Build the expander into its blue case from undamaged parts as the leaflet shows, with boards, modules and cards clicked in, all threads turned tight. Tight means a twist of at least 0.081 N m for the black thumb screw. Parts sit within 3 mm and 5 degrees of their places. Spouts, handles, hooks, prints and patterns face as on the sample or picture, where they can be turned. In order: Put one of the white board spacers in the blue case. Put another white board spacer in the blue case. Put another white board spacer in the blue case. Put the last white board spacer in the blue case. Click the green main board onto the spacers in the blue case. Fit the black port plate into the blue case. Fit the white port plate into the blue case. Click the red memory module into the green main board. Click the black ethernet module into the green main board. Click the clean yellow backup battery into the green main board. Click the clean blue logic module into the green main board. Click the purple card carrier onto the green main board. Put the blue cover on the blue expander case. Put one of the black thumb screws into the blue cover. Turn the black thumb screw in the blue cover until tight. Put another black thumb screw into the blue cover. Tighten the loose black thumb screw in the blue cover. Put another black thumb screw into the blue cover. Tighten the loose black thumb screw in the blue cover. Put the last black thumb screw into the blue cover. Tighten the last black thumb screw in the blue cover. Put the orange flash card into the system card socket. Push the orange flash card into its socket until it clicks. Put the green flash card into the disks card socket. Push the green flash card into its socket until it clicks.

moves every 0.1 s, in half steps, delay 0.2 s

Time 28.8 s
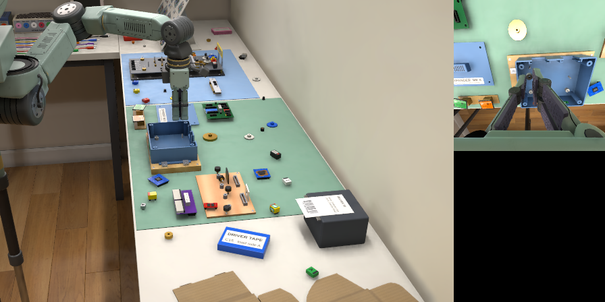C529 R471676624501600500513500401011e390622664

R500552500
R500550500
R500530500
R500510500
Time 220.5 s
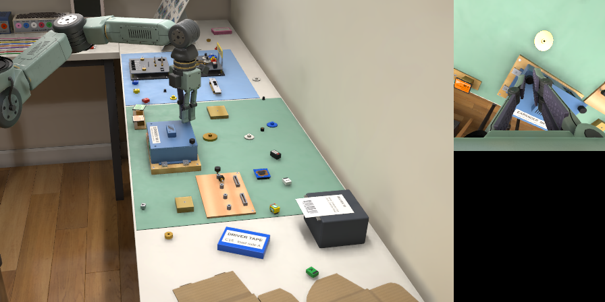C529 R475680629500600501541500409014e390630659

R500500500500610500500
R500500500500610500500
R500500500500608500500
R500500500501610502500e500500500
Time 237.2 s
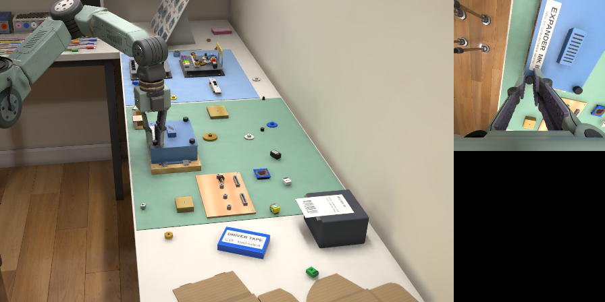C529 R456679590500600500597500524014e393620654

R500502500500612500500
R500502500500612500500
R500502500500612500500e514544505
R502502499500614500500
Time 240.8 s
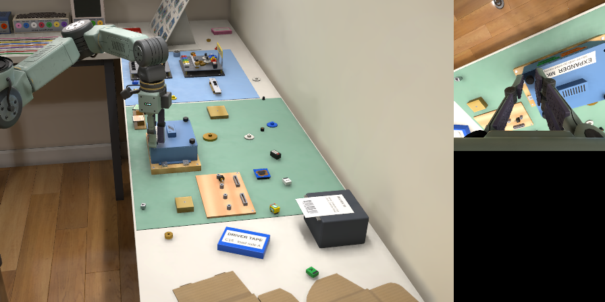C529 R456680589500600500498500600022e396629656

R500500500500390500500
R500500500500388500500
R500500500500390500500e496488498
R501500502500390500500
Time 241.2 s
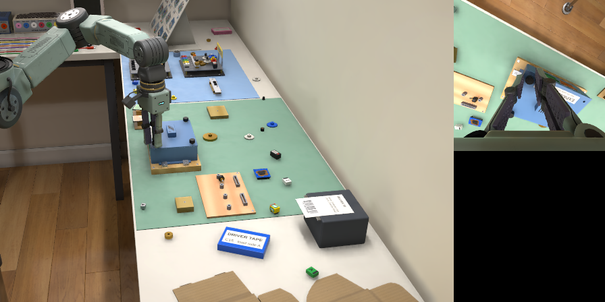C529 R456680589500600500425500566022e394621654

R501500502500388500500e501506502
R500498500500388500500e500504503
R502500499499388498500e500506503
R501500502500388500500e497496500
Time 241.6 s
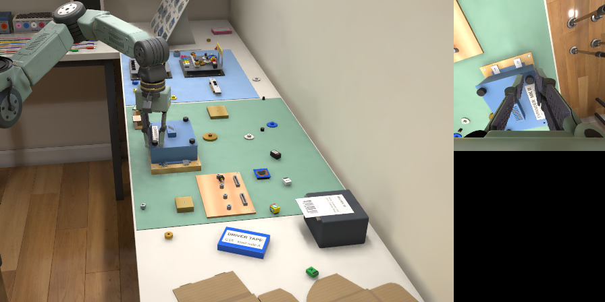C529 R457680590500600500401500490022e394621654

R498500501500390500500e500504500
R498500501500390500500e500506503
R500500500500388500500e497494500
R500500500500388500500e500498500
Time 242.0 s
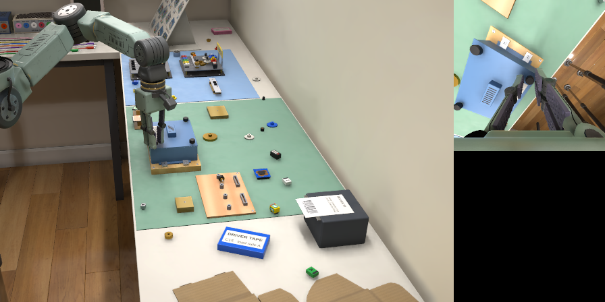C529 R457679590500600500450500413022e394621655

R500500500500390500500e500500500
R500500500500390500500e501506502
R498500501500390500500
R498500501500388500500e500502500
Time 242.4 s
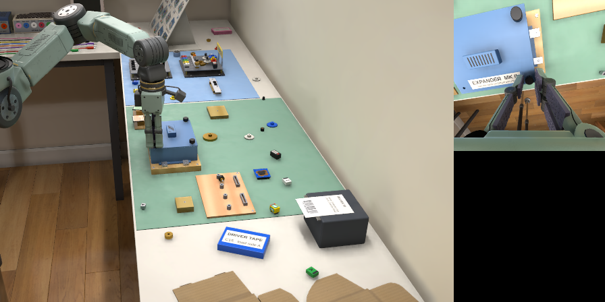C529 R457680590500600500521500402022e393621655

R498500501500390500500e500502500
R500502500500390500500e504510502
R500500500500388500500e502498499
R499500498500388500500
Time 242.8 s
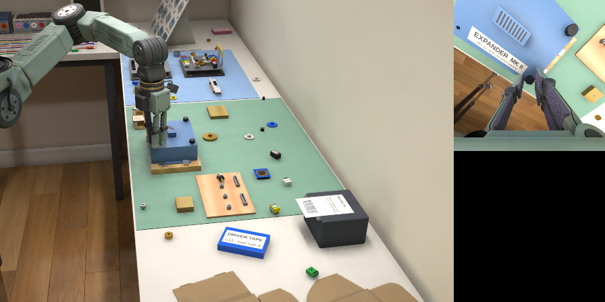C529 R456680590500600500587500450022e393621655

R499500498500388500500
R500500500500396500488e493474490
R500500500500440500500
R500500500500492500500e502510503
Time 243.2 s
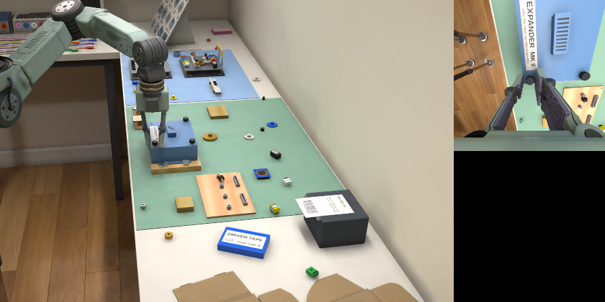C529 R456680590500600500595500531022e392615653

R500498500500548500500
R500498500500590500500
R500498500500610500494
R500498500500612500500
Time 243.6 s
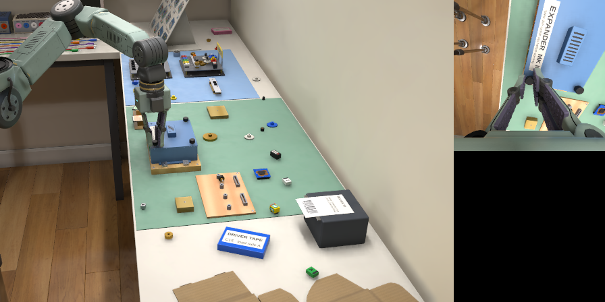C529 R456680590500600500597500523014e393619654

R500498500500612500500e513546510
R500498500500612500500
R500498500501610502500
R500498500501610502500
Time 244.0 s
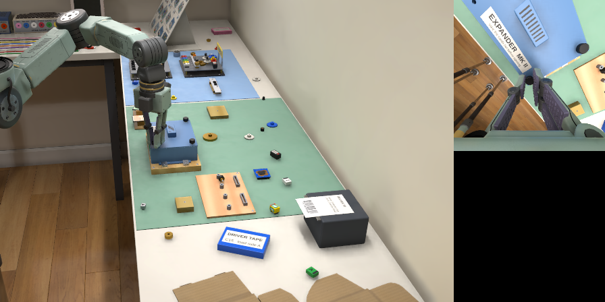C529 R456680590501600500582500443014e395629656

R500498500500610500500e504516502
R500498500500610500500e502502499
R500498500501610502500
R500498500501614502500e505500496
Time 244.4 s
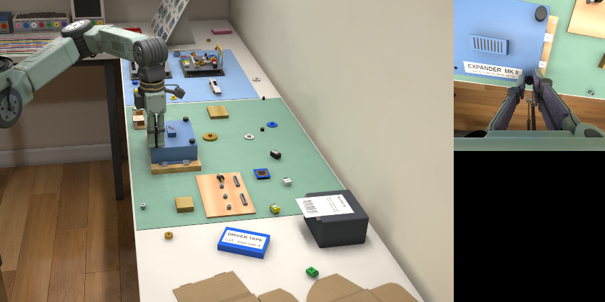C529 R457680590501600500503500400014e397632656

R500498500500610500500e499492498
R500498500500608500500
R500498500500612500500e500498500
R500498500500612500500e500492497
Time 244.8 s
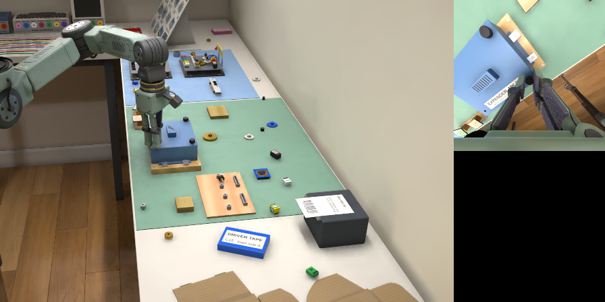C529 R457680590500600500428500431014e397634656

R500498500500612500500e502502499
R500498500500612500500e500494497
R500498500500610500500
R500498500500610500500e502498499
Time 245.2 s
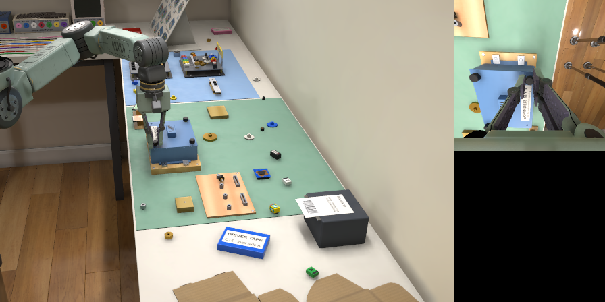C529 R457680589500600499400500508014e397633656

R500498500500610500500e500490497
R500498500502610499500
R500498500502612499500e499492498
R500498500500612500500e499492498
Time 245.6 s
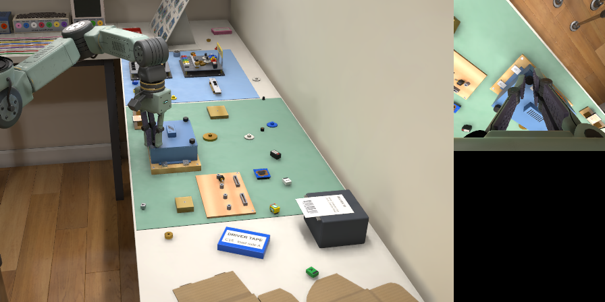C529 R456680589500600500431500572014e398634656

R500498500500610500500e502500499
R500498500500612500500e499492498
R500498500500610500500
R500498500500604500500
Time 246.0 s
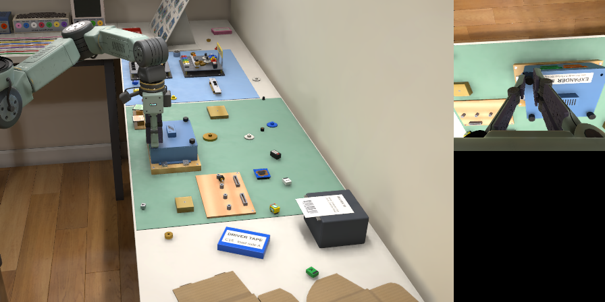C529 R456680590500600500518500598014e397632656

R500498500500564500500
R500498500500522500500
hold
hold
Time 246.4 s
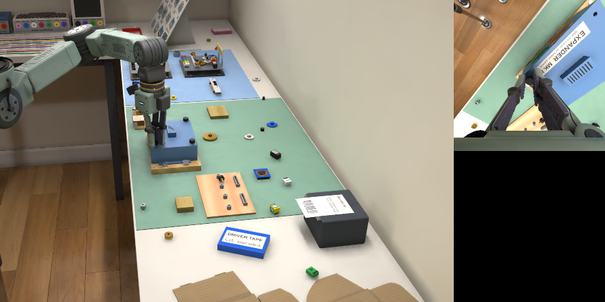C529 R456680590500600500562500578014e398636656

R500498500500496500510
R500498500500486500508
R500500500500448500500
R500502500500410500500e490466497
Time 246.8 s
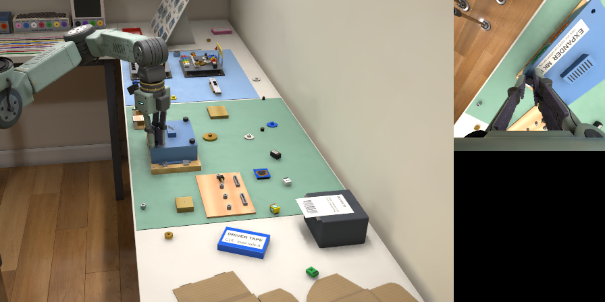C529 R456680590500600500561500579016e398635656

R500500500500392500500
R502498499499388498500
R502500499500390500500
R500500500500390500500
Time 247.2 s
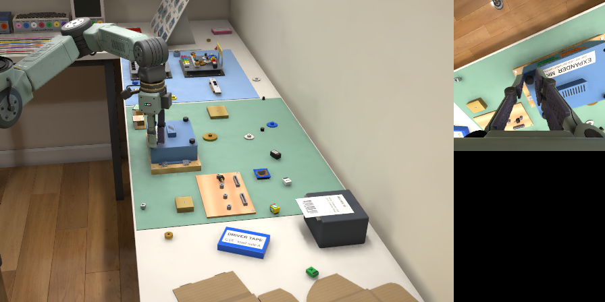C529 R456680590500600500499500600022e396628656

R500500500500390500500
R500500500500392500500e493482498
R500500500499388498500e496492498
R500500500499388498500e494492499
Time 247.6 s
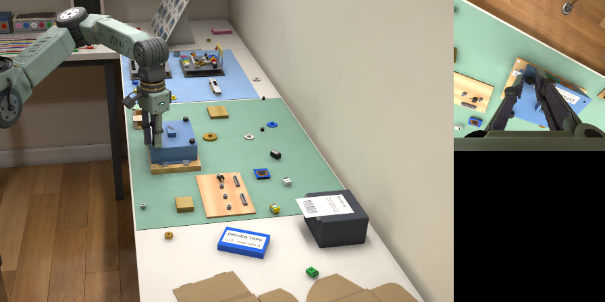C529 R457680589500600500419499559022e394621654

R500500500500390500500e500500500
R501500502500388500500
R501500502500390500500e500502500
R500498500500388500500e500500500
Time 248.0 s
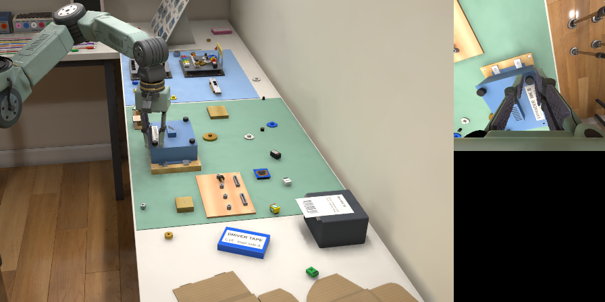C529 R457680589500600500401500490022e393620654

R500500500500390500500e502510503
R500500503500390500500e498500501
R500500500500388500500e498500501
R500500500500388500500e498498501
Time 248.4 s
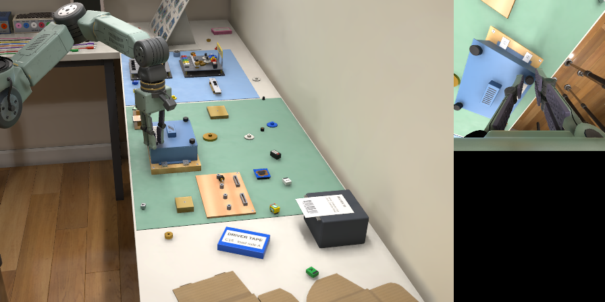C529 R457680590500600500450500413022e394621654

R500500500500390500500e500506503
R498500501500390500500e498502501
R498500501500390500500e497496500
R498500501500388500500e500500500
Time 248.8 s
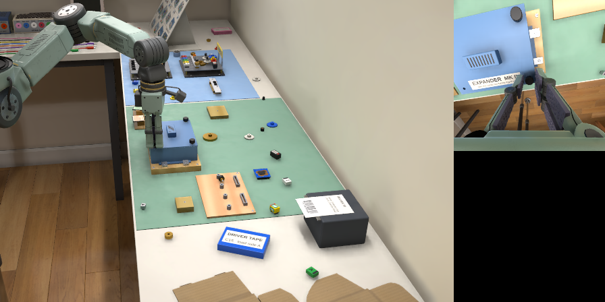C529 R457680590500600500521500402022e393621655

R500500500500388500500e500500500
R500500500500390500500e503506500
R499500498500388500500
R499500498500390500500e494474492
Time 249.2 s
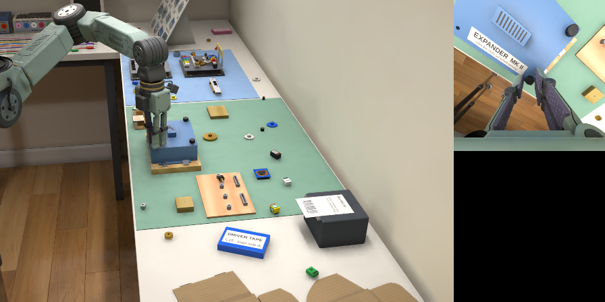C529 R456680590500600500587500451022e393621655

R500500500500390500500e499490496
R500500500500398500487e500498500
R500500500500438500500
R500500500500492500500
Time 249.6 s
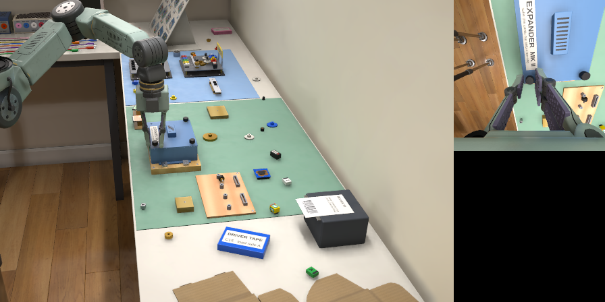C529 R456680590500600500595500531022e393618654

R500500500500548500500
R500500500500590500500
R500500500500610500500e513546510
R500500500500610500494
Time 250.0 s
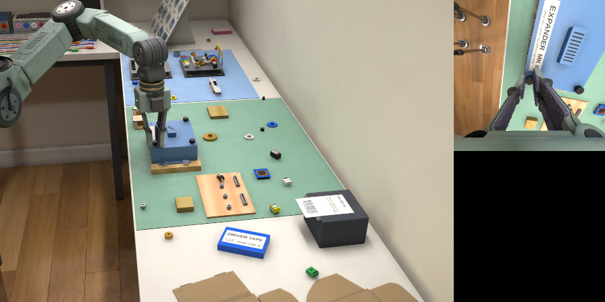C529 R456680590500600500597500522014e393621655

R500500500500610500500
R500500500500610500500
R500500500500612500500
R500500500500612500500
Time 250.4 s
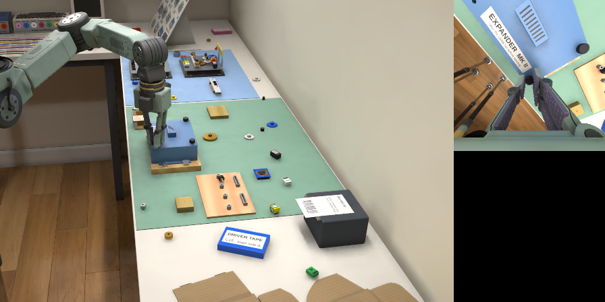C529 R456680590501600500583500444014e396630656

R500500500501610502500e504504499
R500500500501612502500
R500500500500610500500e500494497
R500500500500612500500e499492498
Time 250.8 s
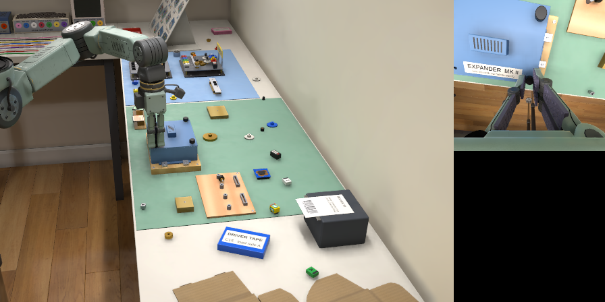C529 R457680590500600500513500401014e397633657

R500500500500608500500
R500500500500610500500e500494497
R500500500500610500500
R500500500500610500500
